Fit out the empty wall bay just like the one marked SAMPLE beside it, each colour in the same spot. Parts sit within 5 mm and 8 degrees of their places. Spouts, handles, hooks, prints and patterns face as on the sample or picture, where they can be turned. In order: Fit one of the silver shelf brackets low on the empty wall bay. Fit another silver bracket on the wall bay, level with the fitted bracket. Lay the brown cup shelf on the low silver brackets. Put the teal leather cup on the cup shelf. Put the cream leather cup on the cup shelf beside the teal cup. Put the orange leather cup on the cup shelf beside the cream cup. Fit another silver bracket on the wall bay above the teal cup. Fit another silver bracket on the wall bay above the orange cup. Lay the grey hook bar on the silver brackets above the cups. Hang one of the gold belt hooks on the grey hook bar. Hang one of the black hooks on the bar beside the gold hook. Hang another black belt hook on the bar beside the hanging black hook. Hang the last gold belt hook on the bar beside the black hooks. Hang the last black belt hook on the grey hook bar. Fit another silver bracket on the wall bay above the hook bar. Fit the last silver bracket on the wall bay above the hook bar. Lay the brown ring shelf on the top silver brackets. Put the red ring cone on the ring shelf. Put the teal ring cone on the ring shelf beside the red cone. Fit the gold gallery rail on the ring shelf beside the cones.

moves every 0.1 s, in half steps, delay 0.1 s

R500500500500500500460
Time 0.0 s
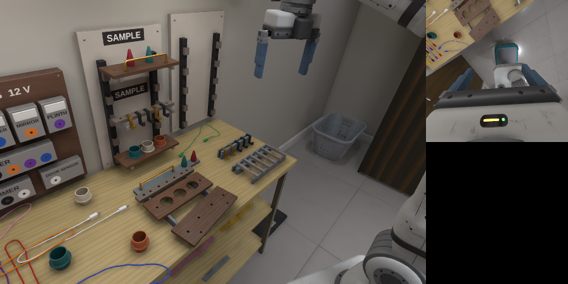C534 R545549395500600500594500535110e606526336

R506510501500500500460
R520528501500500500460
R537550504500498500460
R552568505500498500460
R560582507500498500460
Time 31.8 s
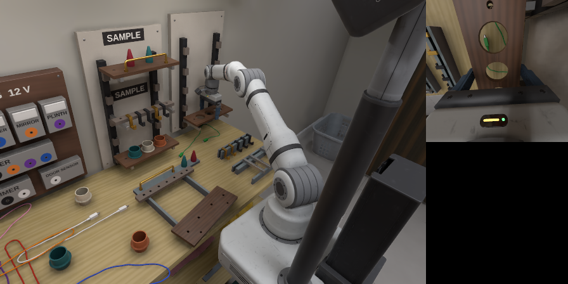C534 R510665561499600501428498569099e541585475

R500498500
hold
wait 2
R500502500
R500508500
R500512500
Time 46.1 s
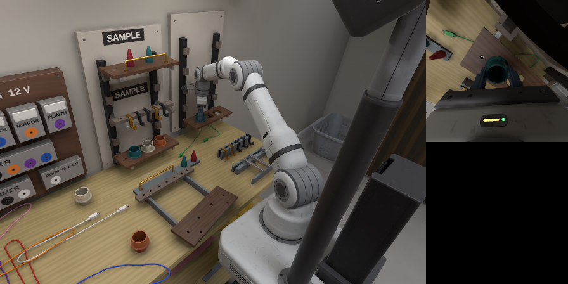C534 R498664549498600502498498600044e536576468

R500500500
hold
hold
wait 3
R502480501
R502462496
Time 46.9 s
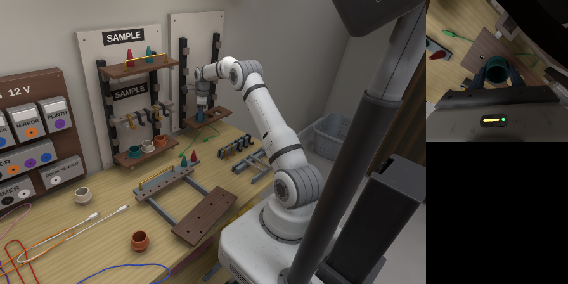C534 R498664549498600502498498600051e536576468

R500454484500502500500
R497462464500502500514
R491480436499504502500
R487494409501506503500
R488504391501508503500
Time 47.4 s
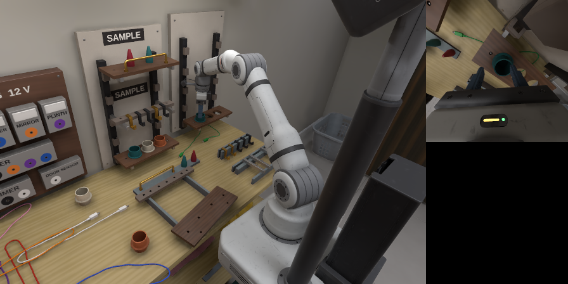C534 R497656540498600502500498600065e537563459

R486506386501508503500
R486508386499508502500
R485506385498508504500
R482506386498508504500
R476508387498508504500
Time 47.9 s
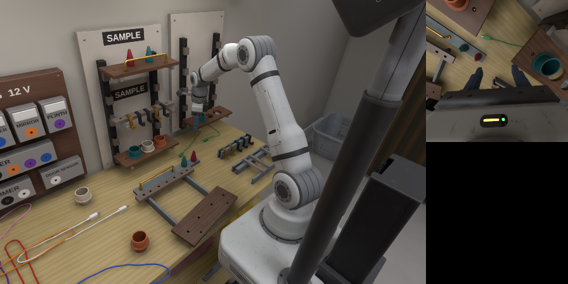C534 R493658511495600503508498600065e538548442

R467510392499508502500
R459510394501508503500
R450510398501508503500
R441512403498508504500
R433514409498508504500
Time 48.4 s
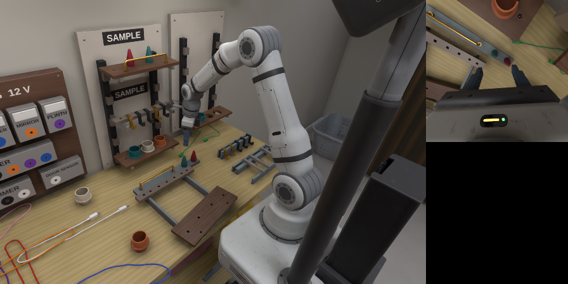C534 R483660484493600504515497599065e535542429

R427516413498508504500
R423514415500508504500
R422516417500508504500
R420516421500508504500
R417516421500508504500
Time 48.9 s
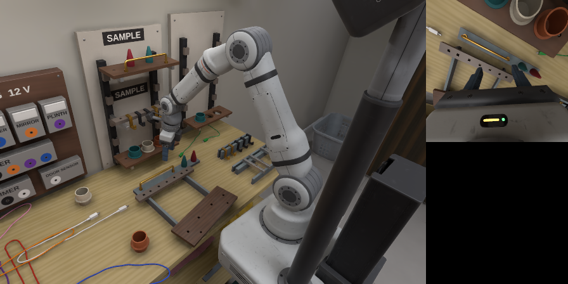C534 R464664462490599504522498598065e525543420

R413514426500508504500
R410516431498508504500
R406516438499508502500
R401518444501506503500
R396516453500506504500
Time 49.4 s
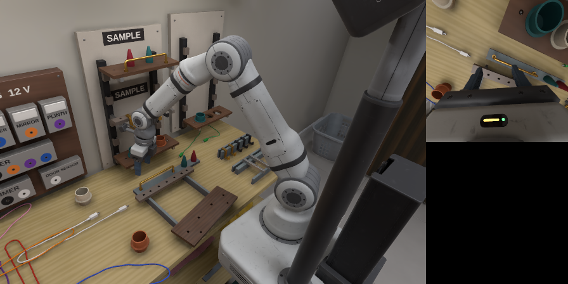C534 R441668445489599505529498596065e511551414

R395518459500508504500
R391518466500508504500
R390518468500508504500
R389516470500508504500
R394518470500508504500
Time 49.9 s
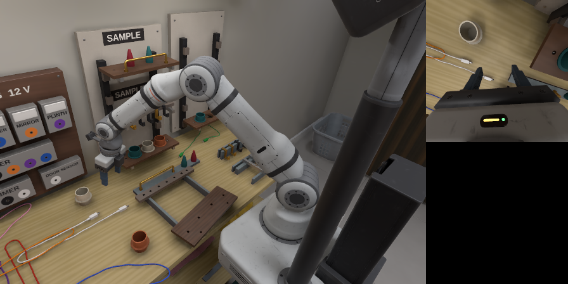C534 R414673435486599506536499593065e495566410

R403518473500506504500
R421518478500506504500
R446522487
R468526492
R486520497
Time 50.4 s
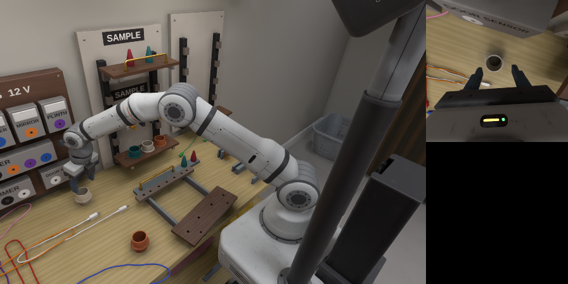C534 R394678429484599507540500591065e484581408

hold
hold
hold
hold
R501518498
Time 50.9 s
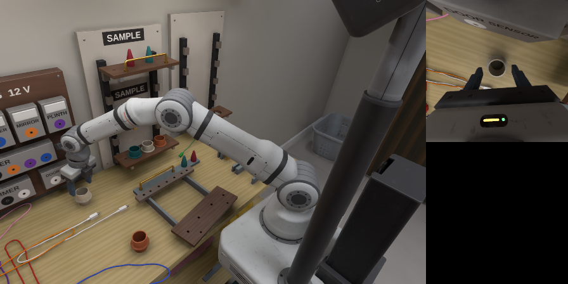C534 R392680429484598507540500592065e484582408

R501536498
R501546498
R500538500
R503522499
R500508500
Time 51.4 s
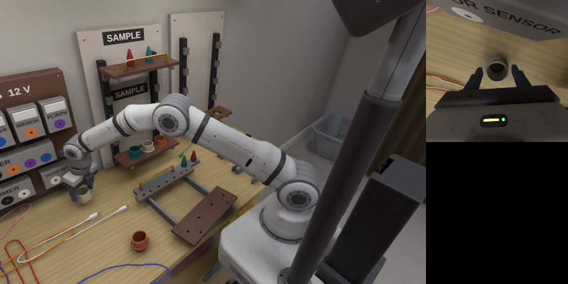C534 R393689429484598507540500592065e482587408

hold
R500500500500502500477
hold
hold
hold
hold
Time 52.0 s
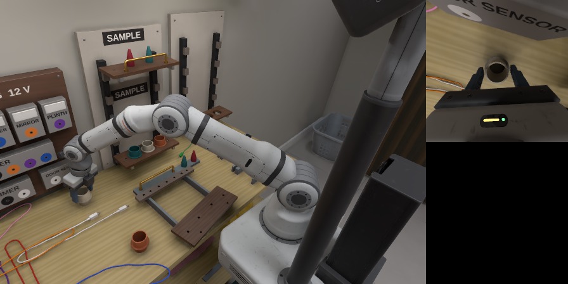C534 R392689429484598507541500591047e482587408

hold
R500498500500500500493
hold
hold
R500500500500500500506
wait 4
R503480499
R509460500
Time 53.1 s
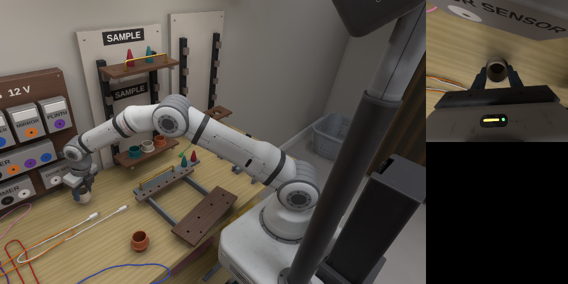C534 R392689429484598507541500591045e482586408

R538456502
R567468506
R592474515500502500500
R604476526
R608476540501502498500
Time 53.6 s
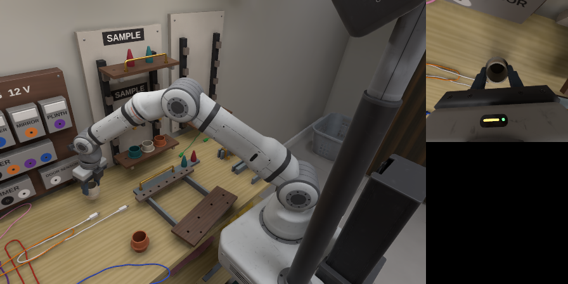C534 R407680431483598507542500591045e493568409

R604476551501502498500
R598476562
R593476568500504500500
R590476573
R587476574
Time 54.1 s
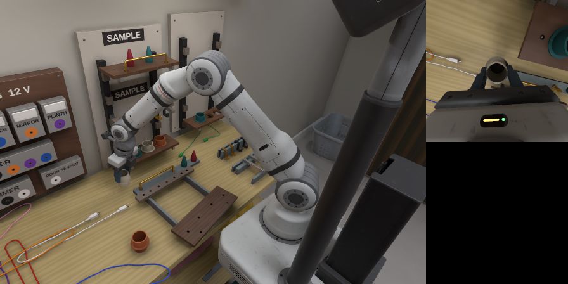C534 R432674446483598508544500590045e508554416

R586478576501502498500
R586478576
R586476576501502498500
R586476576500502500500
R586476576500504500500
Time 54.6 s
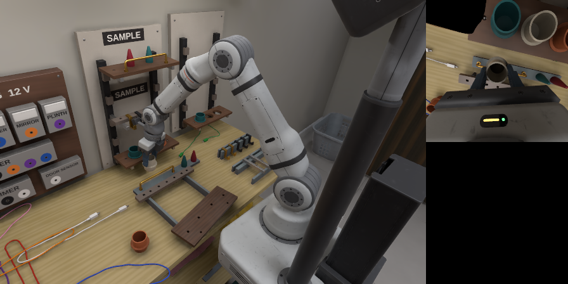C534 R454668465484598508545500589045e522547424

R587478574
R587476574
R586476576503502499500
R588476577
R588478577500504500500
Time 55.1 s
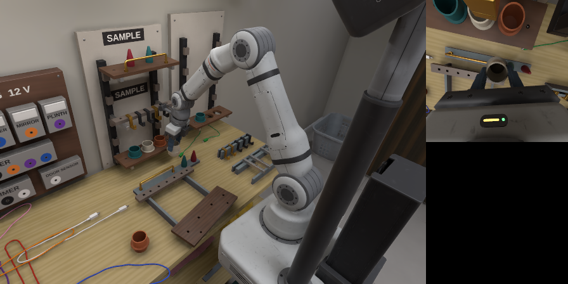C534 R477663484484598509547500588045e535542430

R586478576
R586478576
R586476576501502498500
R586476576503504499500
R585476578
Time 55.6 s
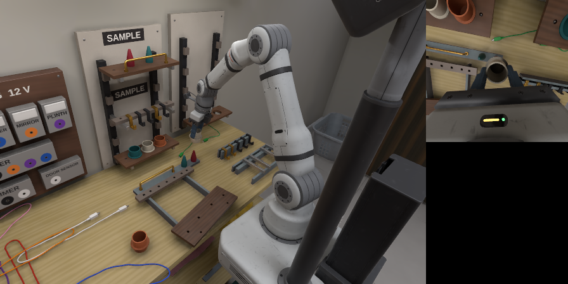C534 R499657504484598509548500587045e546541436

R582478580
R573480587500502500500
R560484596500504500500
R535488608
R512494613501502498500
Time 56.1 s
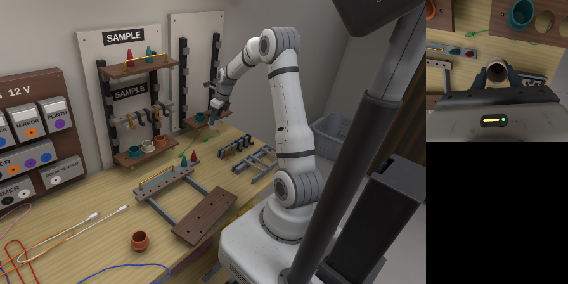C534 R518651529483598509551500586045e553547447

R488500616501502498500
R470504611502504501500
R462506600
R464508588502502501500
R473516563
